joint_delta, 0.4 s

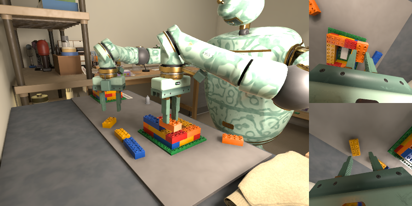R joints 105 30 -83 73 129 -119 34, 630 -198 88, -1 1 -100, -76 65 2, 48. L joints 99 17 -70 89 136 -138 38, 546 61 116, 0 0 -100, 100 10 0, 24. Torso joints 187. Base. Camera 867 460 323, -53 -79 -30, -83 55 0

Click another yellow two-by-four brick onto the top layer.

R460510506472442546484500 L493488499522495506499476 T501 B500500500
